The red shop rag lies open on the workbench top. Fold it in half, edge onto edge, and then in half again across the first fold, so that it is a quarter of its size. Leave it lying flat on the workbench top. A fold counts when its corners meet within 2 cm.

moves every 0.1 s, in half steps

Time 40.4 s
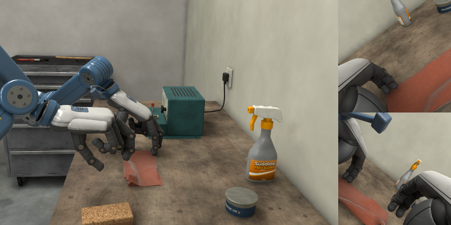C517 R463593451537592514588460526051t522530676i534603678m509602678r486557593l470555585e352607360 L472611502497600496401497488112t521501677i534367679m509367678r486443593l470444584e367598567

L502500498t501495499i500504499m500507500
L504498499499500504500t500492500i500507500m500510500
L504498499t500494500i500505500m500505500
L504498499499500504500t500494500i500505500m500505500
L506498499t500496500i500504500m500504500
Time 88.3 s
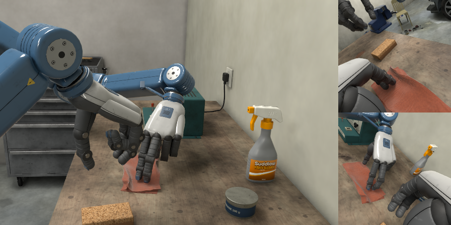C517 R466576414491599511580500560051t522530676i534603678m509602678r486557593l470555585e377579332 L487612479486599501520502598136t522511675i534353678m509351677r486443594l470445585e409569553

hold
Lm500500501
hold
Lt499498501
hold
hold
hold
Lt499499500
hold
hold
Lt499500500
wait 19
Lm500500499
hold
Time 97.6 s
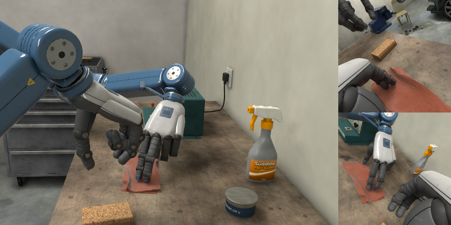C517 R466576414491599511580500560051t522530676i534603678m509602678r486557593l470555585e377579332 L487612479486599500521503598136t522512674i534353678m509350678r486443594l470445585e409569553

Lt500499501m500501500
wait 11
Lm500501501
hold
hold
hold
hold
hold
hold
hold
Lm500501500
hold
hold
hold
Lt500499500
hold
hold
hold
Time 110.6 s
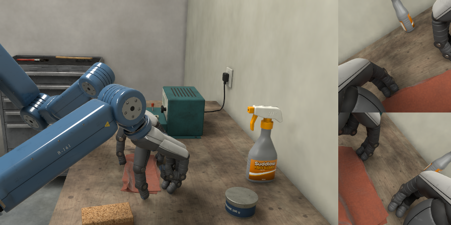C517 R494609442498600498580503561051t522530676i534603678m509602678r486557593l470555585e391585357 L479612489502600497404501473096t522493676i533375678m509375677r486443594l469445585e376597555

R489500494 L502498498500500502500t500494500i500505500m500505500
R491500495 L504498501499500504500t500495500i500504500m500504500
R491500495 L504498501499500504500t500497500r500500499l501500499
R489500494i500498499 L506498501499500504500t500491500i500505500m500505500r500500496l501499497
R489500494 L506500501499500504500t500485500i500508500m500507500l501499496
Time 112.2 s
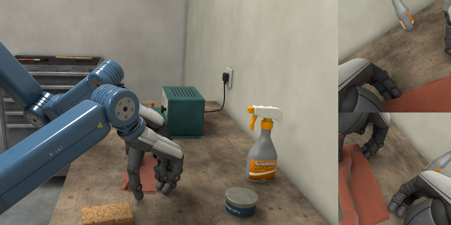C517 R491609440498600498580503560051t522530676i534602678m509602678r486557593l470555585e389586355 L483611490497600496404496473059t522473676i533394678m509393678r486442589l470444580e380596554

L492500497t500508500i500492500m500493500r500500503l500500502
L491500495t500515500i500485500m500485500l500500503
L491500495t500515500i500485500m500484500r500500503
Ri499500500 L492500497m500486501r500500503
L492500497m500490501l501501501
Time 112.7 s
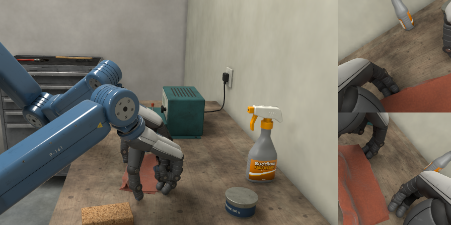C517 R491609440498600498580503560051t522530676i534602678m509602678r486557593l470555585e389586355 L481611490497600496404496473090t521490676i533377678m509379677r486442593l469444584e379596554

L492500497498500502500m500492501
L493500495m500493501
R498498498 L493500495
R498492498 L493500495500500502500
R500482498i501500500 L493500495m500497501
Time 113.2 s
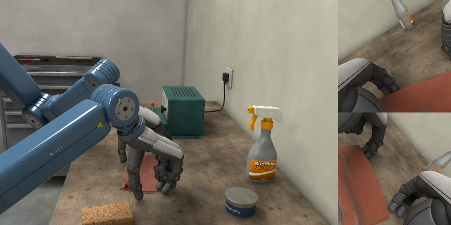C517 R490609440497600498580503561051t522530676i533602678m509602678r486557593l470555585e389586355 L480611489497600496404496473095t521491676i533377678m509373678r486443594l470445584e378597554

R500468498 L493500495499502504500m500499501
R498460498 L492498497m500500501
R495458495 L496494497m500502500
R487458490 L500484498m500504500
R480460483 L504468499m500504500
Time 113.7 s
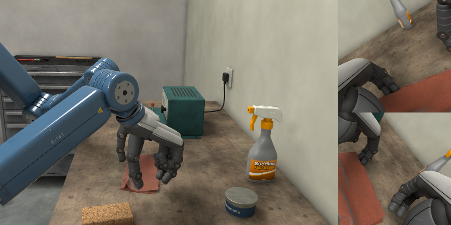C517 R490600439498600498580503560051t522530676i534602678m509602678r486557593l470555585e392583354 L479610489495600496404494474095t521491676i533376678m509373678r486443594l470445584e379596554

R473462476 L504456499m500503500
R469466473 L504456499
R471474476 L504464499
R479482481 L502474498
R486490488 L500486500
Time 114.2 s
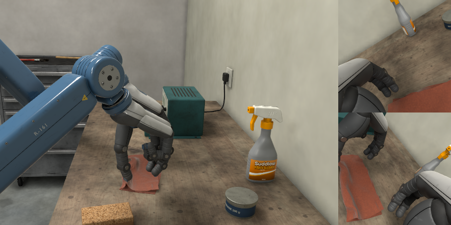C517 R483593434498600498580503560051t522530676i534602678m509602678r486557593l470555585e389582348 L481601489495600495404494474094t521491676i533376678m509375678r486443594l470445584e384593552

hold
L498496498
hold
hold
R495494495 L498496498500504500500t500495501i500503500m500504500
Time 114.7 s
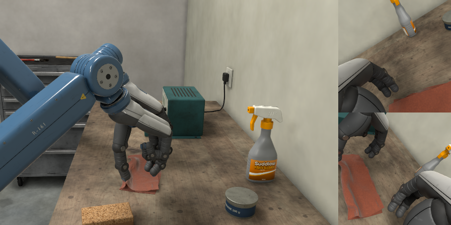C517 R483592433498600498580503560051t522530676i534602678m509602678r486557593l470555585e389581348 L481600489495600495404494474094t521491676i533376678m509375678r486443594l470445584e385593552

R490490488502500500500 L499492496500512500500t500492501i500507500m500507500
R483482479 L499486492500524498500t500489500i500510500m500510500
R476476472504500503500 L498482488498536498500t500490500i500511500m500510500
R472472468506500503500 L498478486498544498500t500491500i500510500m500511500
R471470464507500505500 L500478486498550498500t500491500i500510500m500511500e513476538
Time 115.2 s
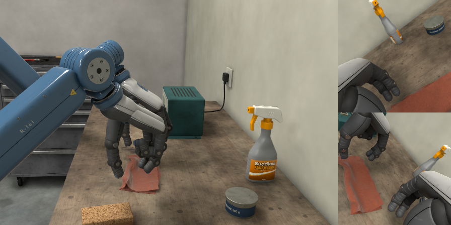C517 R479587429497600501580502560051t522530676i534602678m509602678r486557593l470555585e386581343 L481597487495600496400495498066t522477677i533390678m509389678r486443594l470445584e385591557

R471472464505500505500 L500480484498554498500t500492500i500505500m500506500
R472472468505500505500 L501484482498554500500t500497500i500505500m500505500
R474476470505500505500 L501486482496554499500t500497500
R478478473506500503500 L498488484496554497500t500497499i500503500m500504499r500500499
R481480475506502503500 L498492484496554497500t500499500i500501500m500500499r499500500
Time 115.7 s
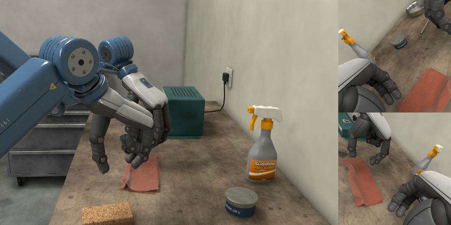C517 R472581421494600506580501560051t522530676i534602678m509602678r486557593l470555585e382579336 L481594483494600499411495545050t522469677i533398678m509398678r486443594l470445584e389585565

R483482479505500505500 L499494482496554497500
R484484482 L501500482496552499500i500499500m500499500
R486486482502500502500 L501500480496552499500
R486486484504500503500 L501502476496554499500
R486488484 L499504476498554498500
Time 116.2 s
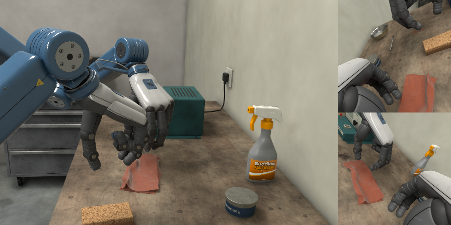C517 R468577417492599509580501560051t522530676i534602678m509602678r486557593l470555585e379578332 L482594479495600500442497581051t522470677i533398678m509398677r486443594l470445584e394579567

R488490486 L499508478498554498500
R488490488502500502500 L499510480498552500500
R491492491 L498512484498550500500
R495496493 L499516490498546500500
R497498495 L499526494498536500500
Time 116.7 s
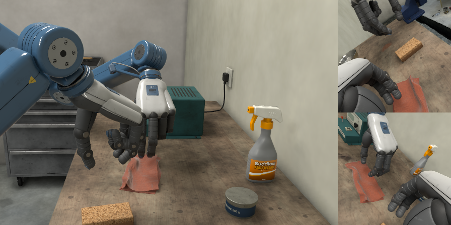C517 R466575414491599511580501560051t522530676i534602678m509602678r486557593l470555585e378578331 L482597475497600501485498599051t522470677i533398678m509398678r486443594l470445584e401573564

L498534498498526500500
L496532497498516500500
L498522500500508500500
hold
L498502500
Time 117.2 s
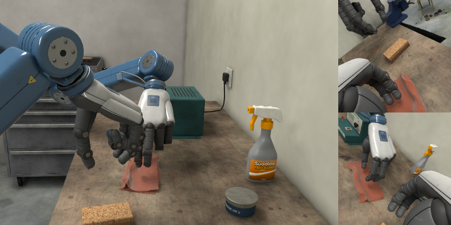C517 R466575414491599511580501560051t522530676i534602678m509602678r486557593l470555585e378577330 L482604474496600501499499600051t522470677i533398678m509398678r486443594l470445584e402574562

hold
hold
L498508498
L498526498
L496538499502502500500
L496534499
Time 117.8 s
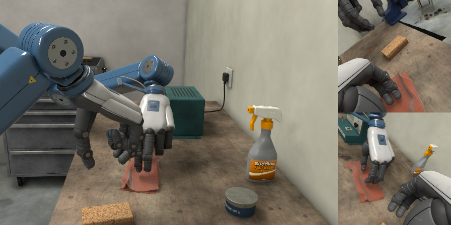C517 R466575414491599511580501560051t522530676i534602678m509602678r486557593l470555585e378577331 L482609474496600501499499600051t522470677i533398678m509398678r486443594l470445584e401575561

L498522498
L498514498
L498510500
L496510499m500499501
Lt499499499
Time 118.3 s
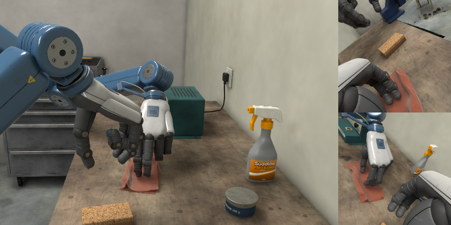C517 R466575414491599511580501560051t522530676i534602678m509602678r486557593l470555585e378577331 L482612474497600501499499600050t522470677i533398678m509399677r486443594l470445584e400576561

hold
L498508500
Lt500499500m501498502
Li501500500
hold
Lm500497502
hold
Li499500500
Lm499496502
hold
Lt500499501
Lm500495503
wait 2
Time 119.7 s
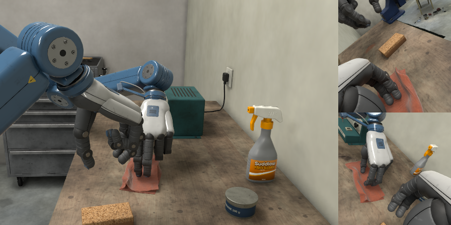C517 R466575414491599511580501560051t522530676i534602678m509602678r486557593l470555585e378577331 L482612474497600501499499600049t521469677i533398678m509399678r486443594l470445584e400576561

Lt500501500m500495502
hold
hold
Lt500501499m500494502
L498508502500498500500
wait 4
L496508499502500502500t501501501
Lm500494502
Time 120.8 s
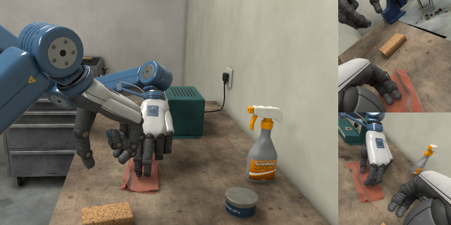C517 R466575414491599511580501560051t522530676i534602678m509602678r486557593l470555585e378577331 L482612474497600499499501600050t521469676i533398678m509398678r486443594l470445584e399577562

hold
hold
L498508500500500500500
Lt501502500m500495502
L496508499
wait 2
L496508499502500502500t500497500i500503500m500503500
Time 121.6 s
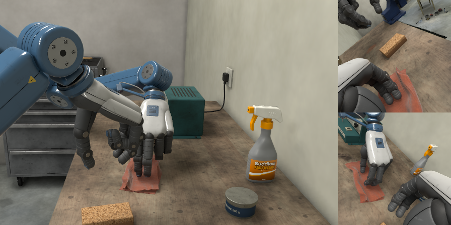C517 R466575414491599511580501560051t522530676i534602678m509602678r486557593l470555585e378577331 L482612474498600499499501600050t521469676i533398678m509397678r486443594l470445584e399577562

Lt500496500i500505500m500505500
L496506499t500496500m500506500
Lt500496500i500505500m500505500
L498508500t500496500i500505500m500505500
Lt500496500i500505500m500505500
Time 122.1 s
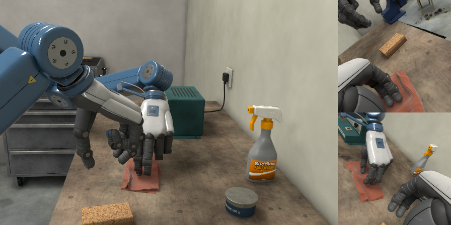C517 R466575414491599511580501560051t522530676i534602678m509602678r486557593l470555585e378577331 L482612474497600500499500600039t521465677i533407678m509404678r486443594l470445584e400577562

Lt500495500i500505500m500505500
L496506499t500495500i500505500m500505500
Lt500495500i500505500m500504500
Lt500494500i500505500m500504500
L496508499t500494500i500505500m500504500
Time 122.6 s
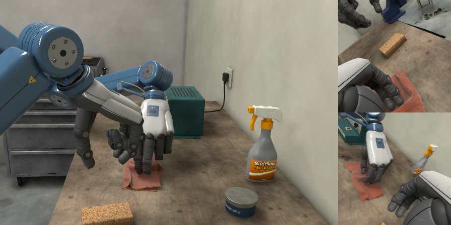C517 R466575414491599511580501560051t522530676i534602678m509602678r486557593l470555585e378577331 L482612475497600500499500600026t521460677i533414678m509411678r486443594l470445584e400576562

Lt500494500i500505500m500504501
Lt500497500i500505500m500504501
Lt501499499i500505500m500505500
Li500506500m500505500
L498508500i500506500m500505500
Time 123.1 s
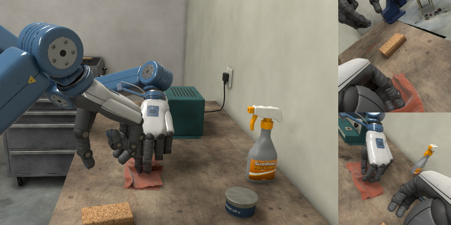C517 R466575414491599511580501560051t522530676i534602678m509602678r486557593l470555585e378577331 L482612474497600500499500600017t521459676i534422678m509419677r486443594l470445584e400576562

Li500506499m500504500
Li500506499m500504500
Li500506499m500504500
Li500504500m500504501
Lm500504501
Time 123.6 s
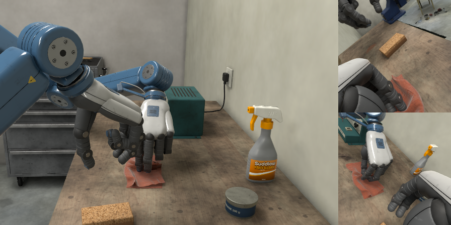C517 R466575414491599511580501560051t522530676i534602678m509602678r486557593l470555585e378577331 L482612474497600500499500600010t521459676i534430678m509426677r486443594l470445584e400576562

L496508499m500504501
Lm500504500
Lt500492499i499503499m500501499r500500499
Lt501486497i498505498m500502498r500500496l501499497
Lt501482496i498507497m500504497l501499496
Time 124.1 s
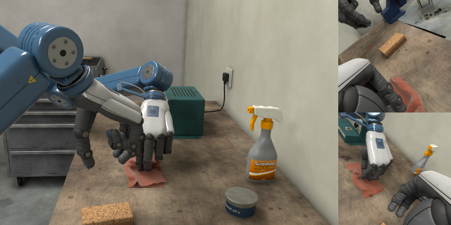C517 R466575414491599511580501560051t522530676i534602678m509602678r486557593l470555585e378577331 L482612475497600500499500600001t521454676i533433677m509430676r486443591l470444583e400576562

Lt502485496r500500496
Lr500500496l501499496
R498498498 Lr500499496
Lr500499496l500499497
Lr500499496l500499497
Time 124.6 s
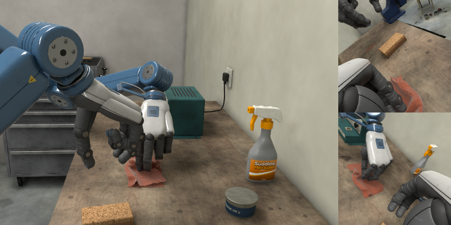C517 R466575414491599511580501560051t522530676i534602678m509602678r486557593l470555585e378577331 L482612475497600500499500600001t521453676i533432677m509430676r486442586l470443577e400576562

Lt502486497r500499496l500499497
Lr500499496l500499497
Lm499505499r500499497l500499497
L496508497r500499497
Lt502486496r499498498
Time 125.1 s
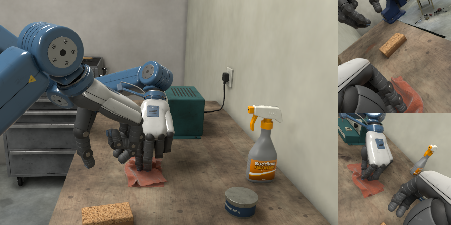C517 R466575414491599511580501560051t522530676i534602678m509602678r486557593l470555585e378577331 L482612474497600500499500600000t521453676i533432677m509431677r486441580l469441573e400576562

Lt502485496
Lr499498499
hold
Lm500505497
L496506499
hold
Lm499505498
L496508497
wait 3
L498494502502500500500
L497486504506500501500
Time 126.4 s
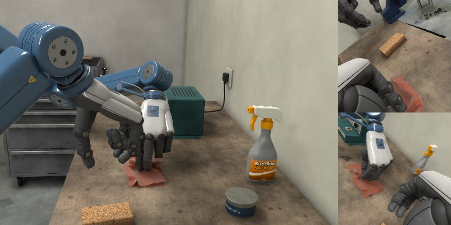C517 R466575414491599511580501560051t522530676i534602678m509602678r486557593l470555585e378577331 L482612475497600500499500600000t521453676i533432677m509431677r485439579l469441572e400576562

L497472508508500501500
R496498497 L495460507510500501500
L497456508510500499500
L497466506508500499500
L497484504
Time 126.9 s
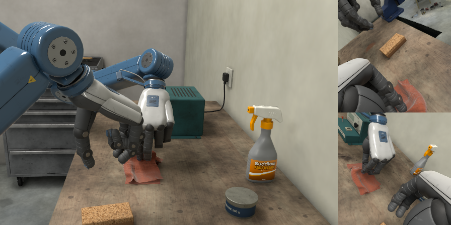C517 R466575414491599511580501560051t522530676i534602678m509602678r486557593l470555585e378577330 L482604477497600508499491600000t521452676i534432677m509431677r485439579l469441572e404572563

hold
hold
hold
L498488502502500500500
L497474506504500501500
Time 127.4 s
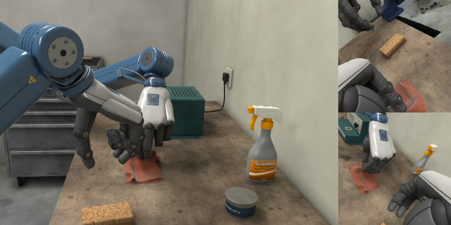C517 R466575414491599511580501560051t522530676i534602678m509602678r486557593l470555585e378577330 L482603478497600509499491600000t521452676i534432677m509431677r485439579l469441572e404571563

L498454516508500499500
L496442526514500500500
L499436536518500501500
L498440542520500501500
L497448550522500501500
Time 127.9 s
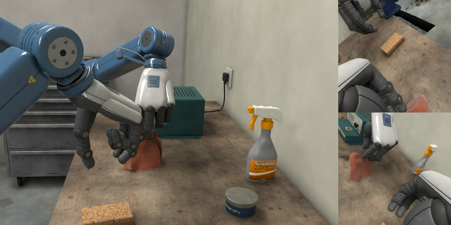C517 R466575414491599511580501560051t522530676i534602678m509602678r486557593l470555585e378577330 L482589486497598521499479598000t521452676i534432677m509431677r485439579l469441572e409562566

L498456556524500501500e525444524
L498466556522500501500e521436535
L499474550518500501500e519436537
L497484536512500502500e512452528
L497490522508500501500e508468515
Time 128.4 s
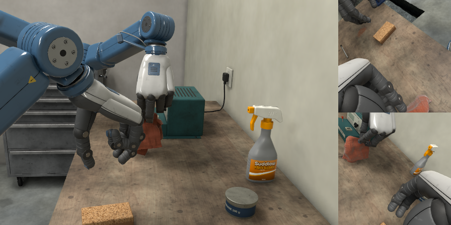C517 R466575414491599511580501560051t522530676i534602678m509602678r486557593l470555585e378578330 L482581500497593537499463593000t521452676i534432677m509431677r485439579l469441572e413548575

L497494510e506484503
Le505494497
L498498498
hold
hold
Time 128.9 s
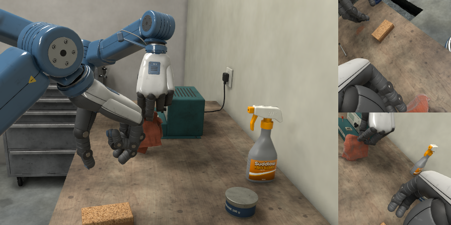C517 R466575414491599511580501560051t522530676i534602678m509602678r486557593l470555585e378577330 L482581502496592539499461592000t521452676i534432677m509431677r485439579l469441572e413546576

hold
hold
hold
hold
hold
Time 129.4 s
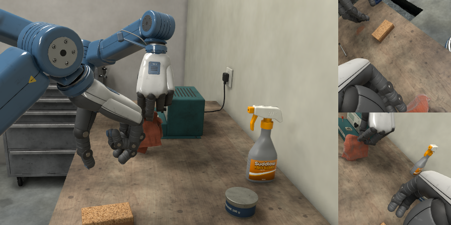C517 R466575414491599511580501560051t522530676i534602678m509602678r486557593l470555585e378577330 L482581502496592539499461592000t521452676i534432677m509431677r485439579l469441572e413546576

hold
hold
hold
hold
hold
L498500488504500501500
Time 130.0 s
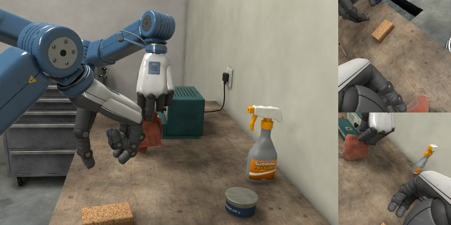C517 R466575414491599511580501560051t522530676i534602678m509602678r486557593l470555585e378577330 L482581502496592539499461592000t521452676i534432677m509431677r485439579l469441572e413546576

L498506473508500499500
L499514451514500500500
L499524435520500499500
L499530425520500499500e540476433
L498532427518500499500e537470437
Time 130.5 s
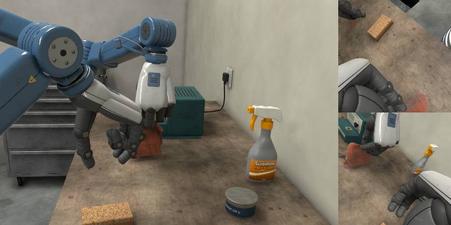C517 R466575414491599510580501560051t522530676i534602678m509602678r486557593l470555585e378577330 L482586490496586550499450586000t521452676i534432677m509431677r485439579l469441572e420544565

L499534433514500498500e529484438
L497540437508500499500
L496542441504500499500
L498542443
L496544441500502498500
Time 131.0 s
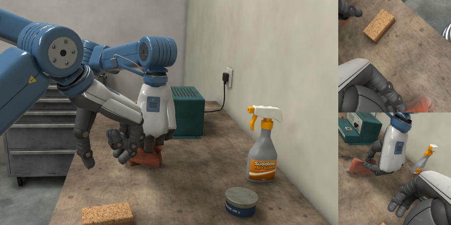C517 R466575414491599510580501560051t522530676i534602678m509602678r486557593l470555585e378577330 L483596475495582558499442582000t521452676i534432677m509431677r485439579l469441572e425544550

L498544443
L498542445
L497540453
L497532461
L496524469
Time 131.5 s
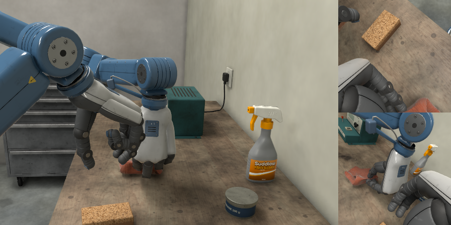C517 R466575414491599510580501560051t522530676i534602678m509602678r486557593l470555585e378577330 L483607462496581558499442581000t521452676i534432677m509431677r485439579l469441572e425548538

L497514479
L498510488
hold
hold
hold
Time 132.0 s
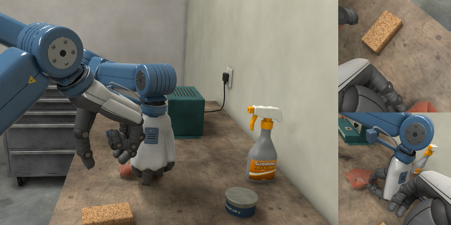C517 R466575414491599511580501560051t522530676i534602678m509602678r486557593l470555585e378577330 L483609459496582558499442582000t521452676i534432677m509431677r485439579l469441572e425549536

L496498499
hold
hold
L496498501
hold
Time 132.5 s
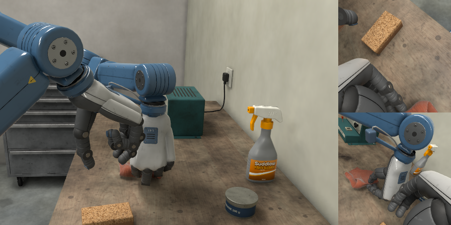C517 R466575414491599511580501560051t522530676i534602678m509602678r486557593l470555585e378577330 L483609459496582557499443582000t521452676i534432677m509431677r485439579l469441572e425549536

hold
hold
L497488504496500499500
L497476508490500499500
L497454518482498499500
L496438526476498501500
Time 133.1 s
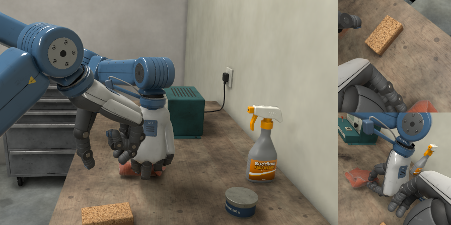C517 R466575414491599511580501560051t522530676i534602678m509602678r486557593l470555585e378577330 L482605460497585552499448585000t521452676i534432677m509431677r485439579l469441572e424550541

L497430532470500500500
L497432534469500502500e487496563
L499434538469500502500
L499436538471500502500
L499442538471500502500
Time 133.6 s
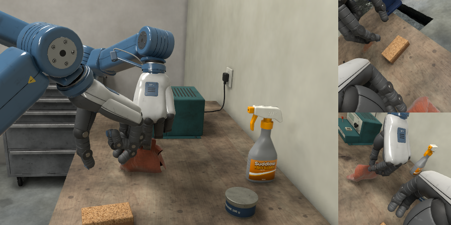C517 R466575414491599511580501560051t522530676i534602678m509602678r486557593l470555585e378577330 L482588467498596527499473596000t521452676i534432677m509431677r485439579l469441572e419550559

L499446536474498500500
L497456532480498501500
L496468526484500502500
L498478516490500503500
L499486510494500501500
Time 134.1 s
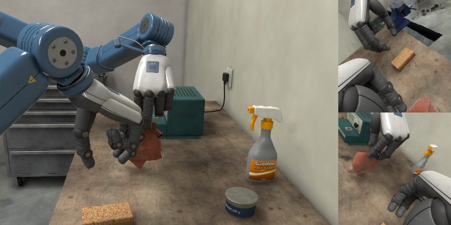C517 R466575414491599511580501560051t522530676i534602678m509602678r486557593l470555585e378577330 L482579474497599510499490600000t521452676i534432677m509431677r485439579l469441572e414552569

L499492504
hold
hold
hold
L496498497
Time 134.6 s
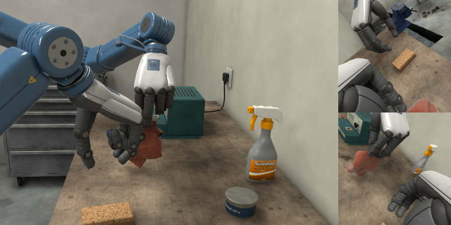C517 R466575414491599511580501560051t522530676i534602678m509602678r486557593l470555585e378577330 L482578475497600508499491600000t521452676i534432677m509431677r485439579l469441572e414552570

hold
hold
hold
hold
hold
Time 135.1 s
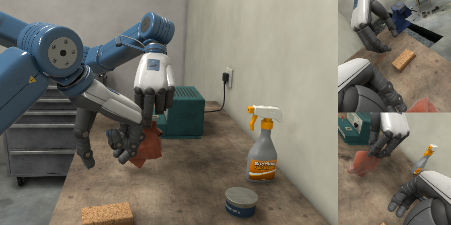C517 R466575414491599511580501560051t522530676i534602678m509602678r486557593l470555585e378577330 L482578475497600509499491600000t521452676i534432677m509431677r485439579l469441572e414552570

hold
hold
hold
hold
hold
